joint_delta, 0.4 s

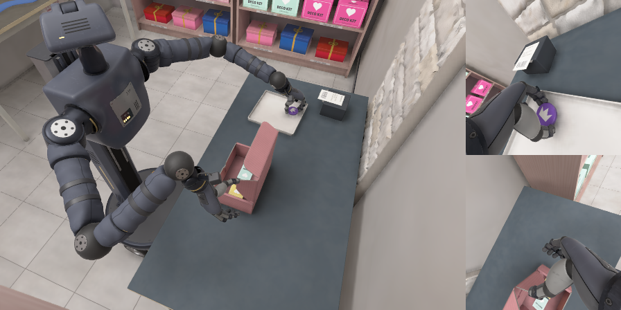R joints 67 43 -44 107 61 -97 146, 602 -183 251, 47 69 -56, 23 -71 -67, 81, tips 15 -1 124, 21 95 125, 4 95 125, -13 94 122, -28 95 107. L joints 71 56 -82 69 48 -58 66, 657 493 22, 2 1 -100, -78 -63 -2, 48, tips 14 -12 124, 24 -74 126, 6 -76 126, -10 -41 60, -21 -40 54. Torso joints 640. Base. Camera 733 -560 987, -21 57 -80, 93 36 1

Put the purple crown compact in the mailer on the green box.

R500500500500500500500499t500500500i500499500m500500500r500499500l500500500 L552526531550523424461485t500493500i500503500m500502499r500500499l500500500 B500500500
